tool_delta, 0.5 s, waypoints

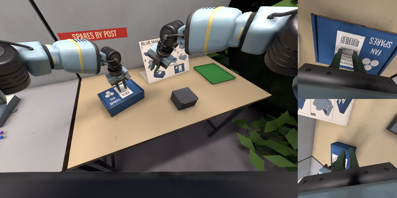R 29 298 487, -27 90 33, 81 40 -43, 12. L -163 410 457, 4 99 10, -78 9 -62, 31. Base. Head 0 48. Camera 509, 0 74 67, 100 0 0

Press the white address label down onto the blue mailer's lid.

R499500500500500500500 L534500501500500500500 B500500500
